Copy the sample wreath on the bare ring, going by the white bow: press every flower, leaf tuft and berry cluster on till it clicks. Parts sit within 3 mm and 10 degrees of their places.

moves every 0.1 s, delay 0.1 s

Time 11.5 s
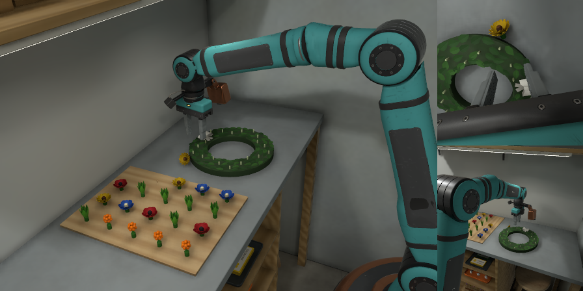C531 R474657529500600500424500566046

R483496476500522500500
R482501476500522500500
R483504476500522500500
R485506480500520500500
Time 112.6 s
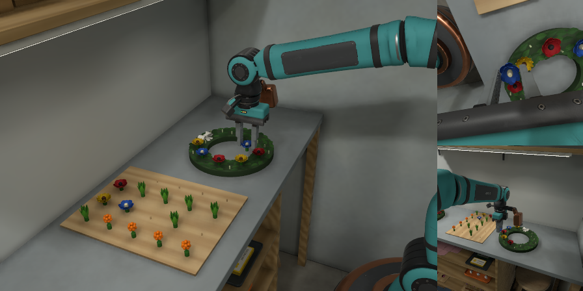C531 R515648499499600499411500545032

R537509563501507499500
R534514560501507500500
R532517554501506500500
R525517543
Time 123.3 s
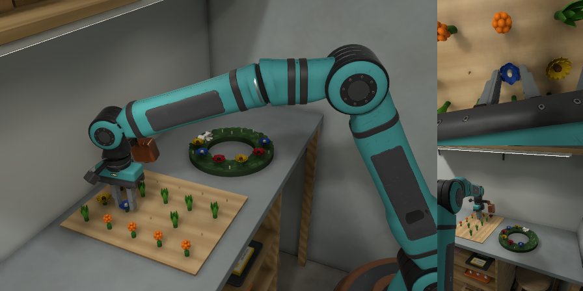C531 R432669457500600500406500533031

R501475500
R503464501
R511455508500501500500
R521451517500502500500
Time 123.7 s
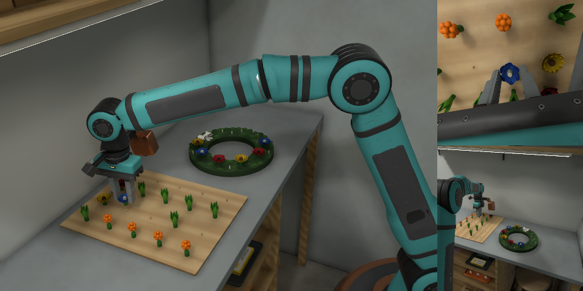C531 R432662457500600500406500533031

R535458529500503500500
R547469539500503500500
R555482546500504500500
R559490549500504500500
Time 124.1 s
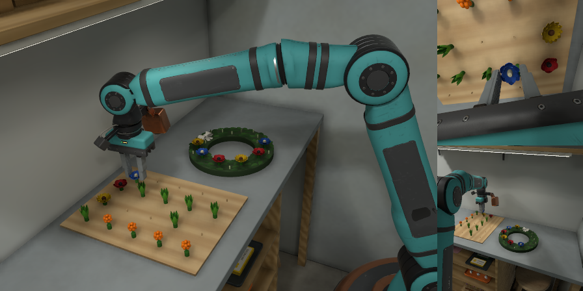C531 R442650466500600500407500536031

R561495550500504500500
R562497551500504500500
R562498551501504500500
R562499552501504500500
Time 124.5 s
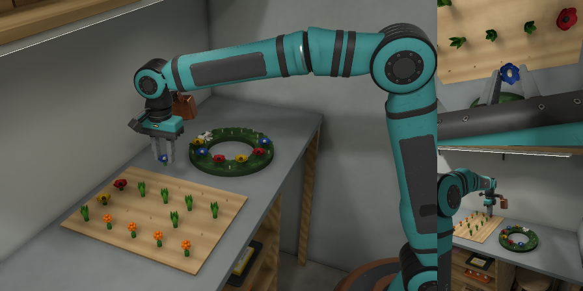C531 R459648482500600499408500540031

R562499551501504499500
R562499551500504499500
R562499551500504499500
R562499551501504500500
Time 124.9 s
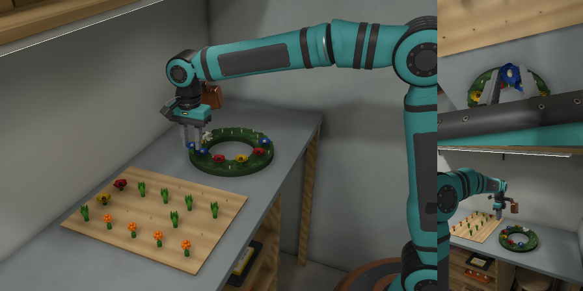C531 R479648501500600499410500544031

R561499552501504500500
R561499551501504500500
R561500551501504499500
R561501551501504499500
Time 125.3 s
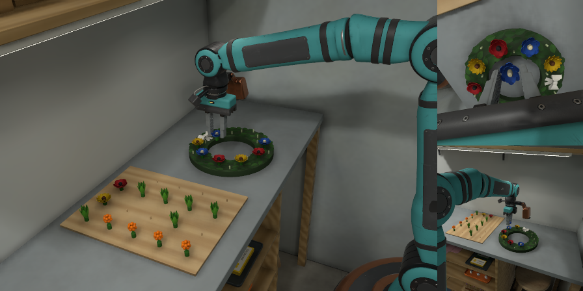C531 R494648516499600499412500547031

R561504551501504499500
R561507551501504500500
R558512548501504500500
R553517544
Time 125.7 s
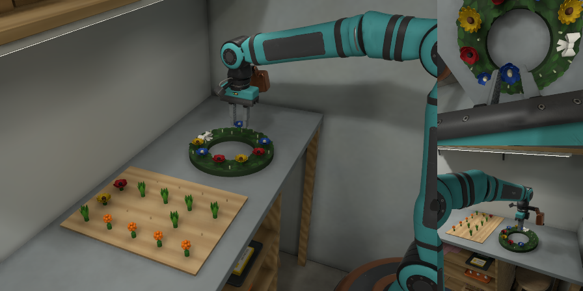C531 R512650532499600500414500551031

R543517535500503499500
R531514526
R519509516
hold
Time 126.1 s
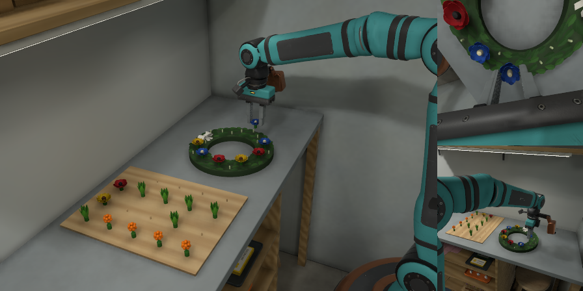C531 R524655544500600499416500554031

hold
hold
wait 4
R500499498
hold
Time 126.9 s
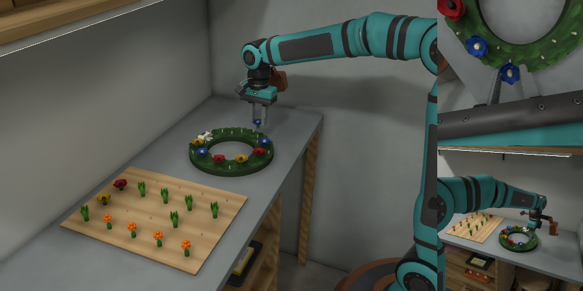C531 R525656545500600499416500554031

hold
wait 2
R500504499
R500510499
R500517499
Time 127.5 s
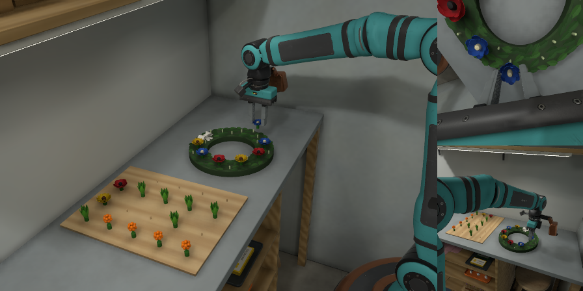C531 R525656545500600500416500554031

R500522499
R500524499
R500524499501500500490
R500520499501500500490
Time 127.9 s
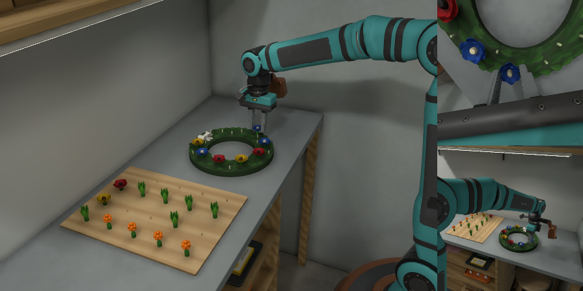C531 R525663545500600499416501554032

R500518499501500500490
R500515499500500500490
R501510499500500500490
R501506499499500500490
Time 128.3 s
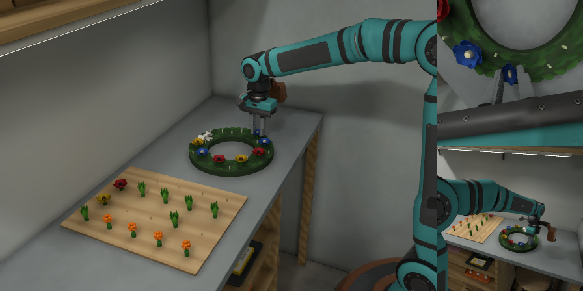C531 R525666545500600500416500554022

R501502499499500500490
R501501499500500500491
R501501499500501500491
R500501499500501500491
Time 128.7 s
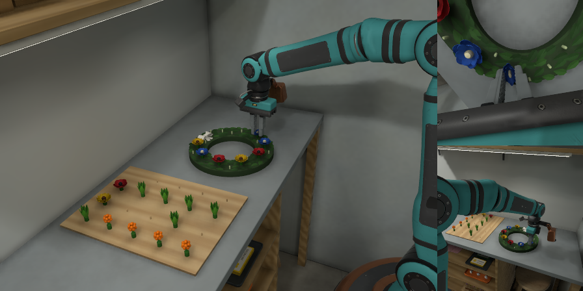C531 R525666545500600500416500554017

hold
R500501499500500500500
hold
R500499499
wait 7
R500499499500500500527
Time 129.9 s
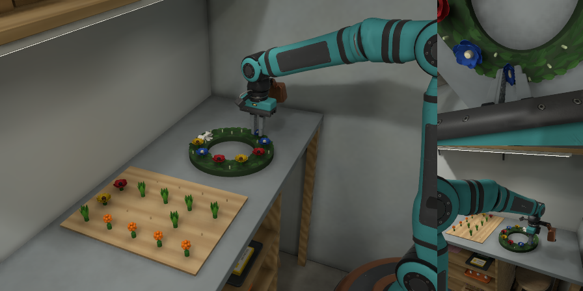C531 R525666545500600499416500554016

hold
hold
R501498499
hold
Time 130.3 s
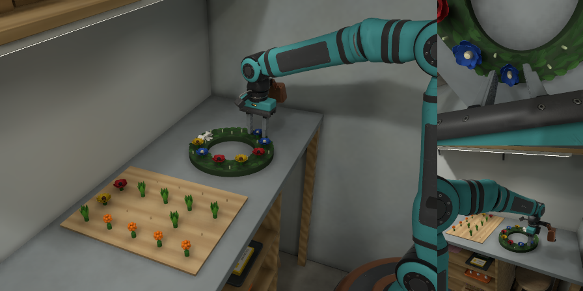C531 R525666545500600499416501554043

R501494499
R501488499
R496477497
R489465492
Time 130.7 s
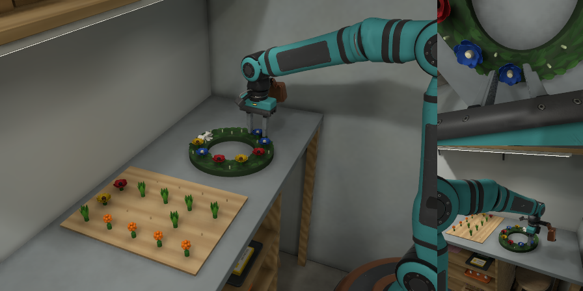C531 R525664545500600499416500554043

R475462483501499500500
R460467473501498500500
R447479464500497500500
R439488460500496500503
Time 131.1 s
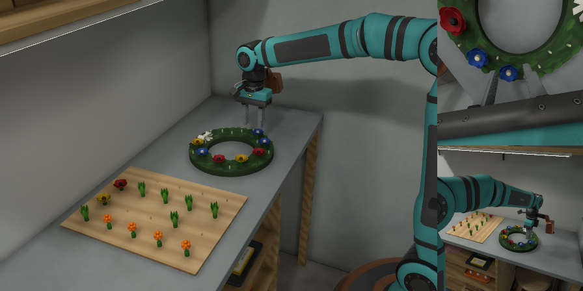C531 R520655541500600500416500554043

R436494458500496501500
R436497457500496501500
R436498456499496501500
R435499456499496501500
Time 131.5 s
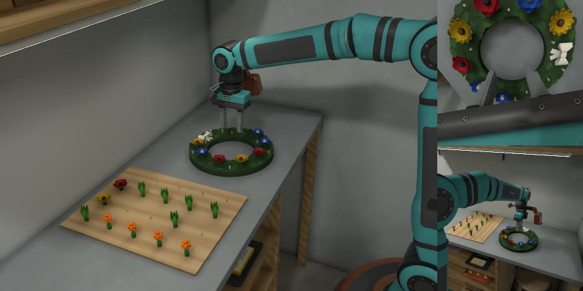C531 R501652528500600501414500550046

R435499456499496500500
R435499456500496501500
R435499457500496501500
R435500457500496501500
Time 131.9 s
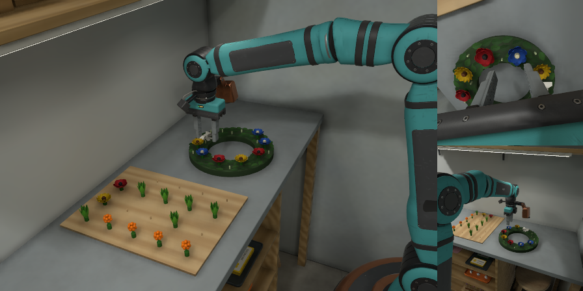C531 R482652514500600500411500547046

R435499457499496501500
R435500457499496500500
R436499457499496500500
R436499457
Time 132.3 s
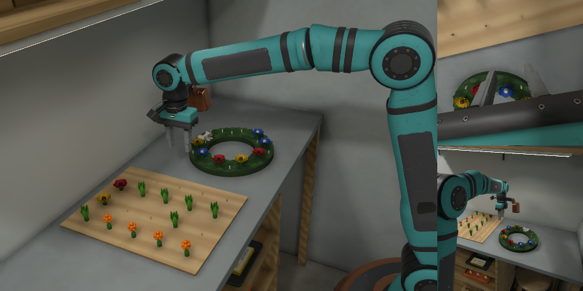C531 R460652498500600500409500542046

R436500457500496501500
R436501457500496501500
R436503457499496501500
R436505458499496501500
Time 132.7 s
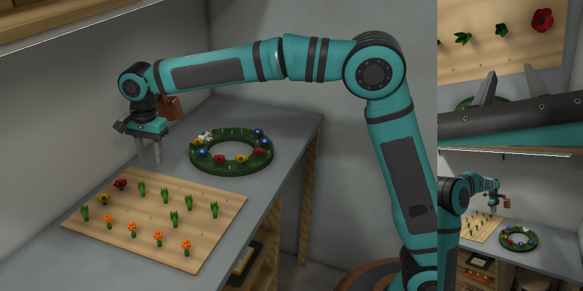C531 R441652484501600501408500539046

R439509460
R443513462500497501500
R452515467500497501500
R463513475
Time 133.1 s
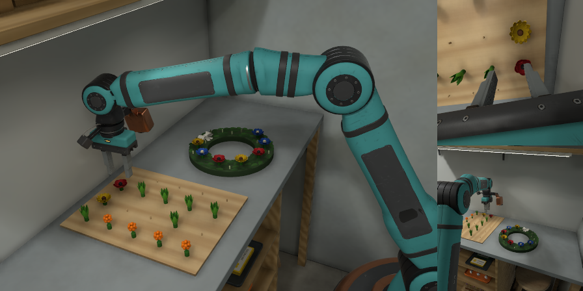C531 R423655471500600500406500535046

R476509484
hold
hold
hold
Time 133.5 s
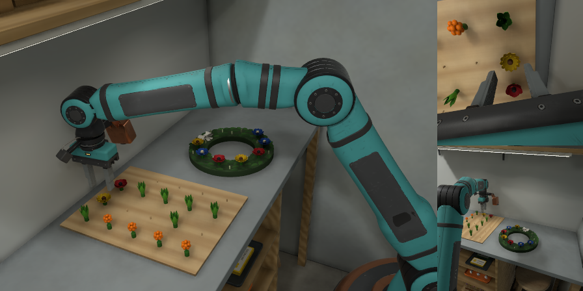C531 R415659465500600500406500534046

hold
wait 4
R502498501
hold
hold
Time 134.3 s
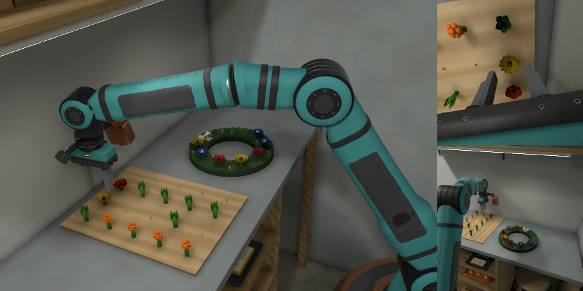C531 R415659465500600500406500534046

hold
R501499500
R502505500
R502511500
R502519500
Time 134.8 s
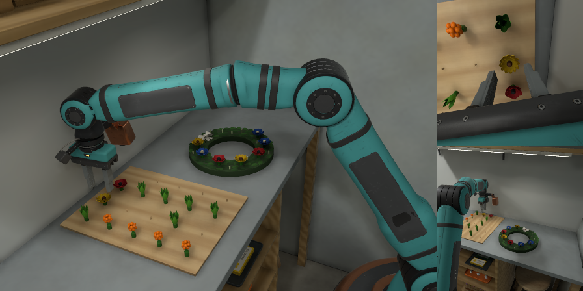C531 R415660465500600500406500534046

R502524500
R502522500
R501517500500499500500
R502509500
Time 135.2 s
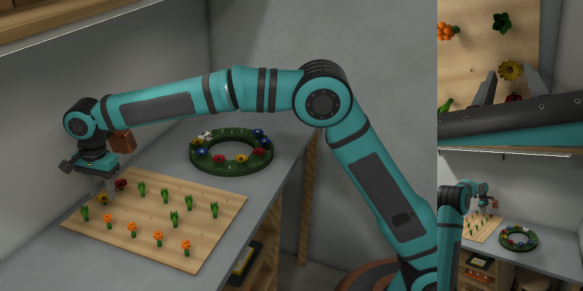C531 R415667465500600500406500534046

hold
hold
R501499500500500500486
hold
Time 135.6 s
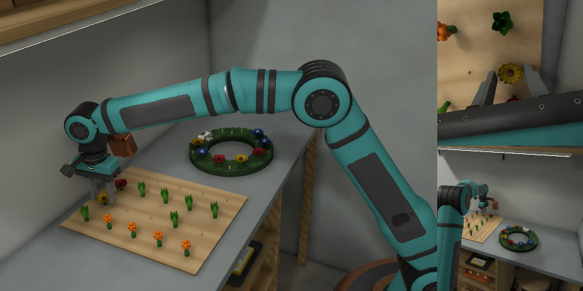C531 R415669465500600500406500533040

hold
R501498500
R501498500500500500496
hold
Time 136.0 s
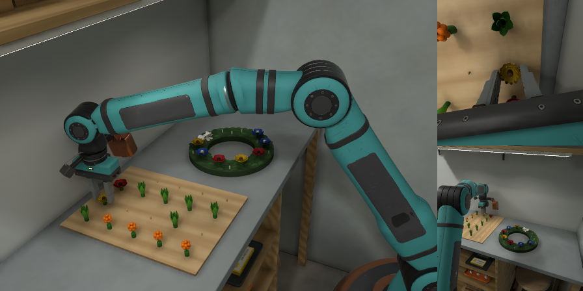C531 R415669465500600500406500533032

hold
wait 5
R501493500
R501487500
R501476500
